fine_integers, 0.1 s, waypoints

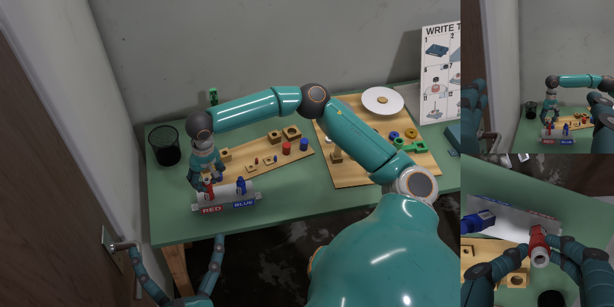R 545 13 120, 0 2 -100, 34 94 2, 19, tips 0 -18 145, 12 18 146, -12 19 147. L 317 295 428, 77 -63 11, -63 -78 -3, 126, tips 0 75 145, 12 -74 147, -12 -74 147. Base. Camera 11 456 1068, 45 -46 -77, -76 -65 -6
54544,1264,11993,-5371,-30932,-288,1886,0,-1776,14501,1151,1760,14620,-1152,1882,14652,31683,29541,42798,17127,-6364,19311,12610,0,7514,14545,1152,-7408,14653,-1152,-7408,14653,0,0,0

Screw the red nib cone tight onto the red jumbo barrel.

54415,1416,11993,-17675,-25962,-203,433,0,-286,13903,1151,604,14233,-1151,713,14246,31723,29476,42868,17235,-6397,19255,12610,0,7515,14544,1152,-7410,14652,-1151,-7410,14652,-11,-40,-3
